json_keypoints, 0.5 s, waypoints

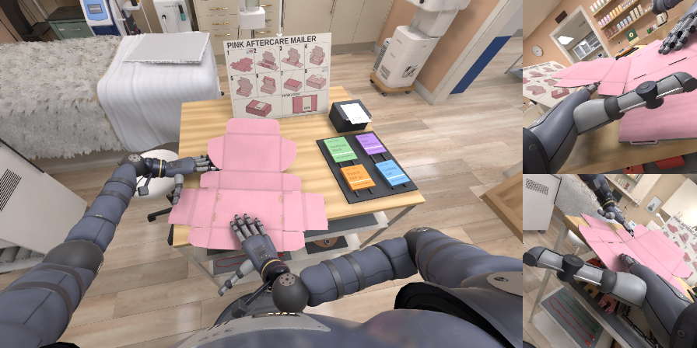R 297 0 839, 22 13 -97, 91 32 25, 96, tips 122 1 32, 28 146 94, 7 158 96, -18 149 93, -41 123 85. L 567 139 848, -4 -45 -89, -18 88 -44, 96, tips 122 -1 31, 26 -138 102, 4 -153 102, -18 -145 98, -39 -125 82. Base. Head -8 54. Camera 120 -10 1481, 58 -8 -81, -14 -99 0
{"right": {"points": [271.0, -15.7, 954.8, 243.8, -18.3, 824.4, 349.7, 19.2, 853.1], "thumb": [122.2, 1.5, 32.2], "index": [28.1, 145.5, 94.1], "middle": [7.5, 158.1, 95.9], "ring": [-17.9, 149.0, 92.5], "little": [-41.0, 123.2, 84.7]}, "left": {"points": [571.7, 193.7, 954.6, 556.0, 190.2, 822.3, 577.2, 88.2, 873.3], "thumb": [122.0, -1.1, 30.9], "index": [26.5, -138.3, 102.5], "middle": [4.1, -153.2, 101.6], "ring": [-17.7, -144.5, 97.5], "little": [-38.5, -125.4, 82.4]}, "base": [0.0, 0.0, 0.000], "head": [-0.141, 0.944]}

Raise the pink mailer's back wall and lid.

{"right": {"points": [274.5, -13.9, 940.9, 235.8, -21.5, 813.6, 342.6, 20.0, 831.5], "thumb": [122.1, 0.5, 31.6], "index": [21.6, 135.5, 105.3], "middle": [0.0, 147.0, 108.4], "ring": [-14.5, 141.7, 101.0], "little": [-37.6, 122.0, 85.8]}, "left": {"points": [568.0, 178.8, 996.5, 556.5, 181.4, 863.8, 553.8, 76.2, 912.6], "thumb": [122.0, -1.0, 31.0], "index": [30.1, -149.9, 87.3], "middle": [4.2, -153.9, 101.3], "ring": [-18.0, -144.1, 98.0], "little": [-38.5, -125.4, 82.5]}}
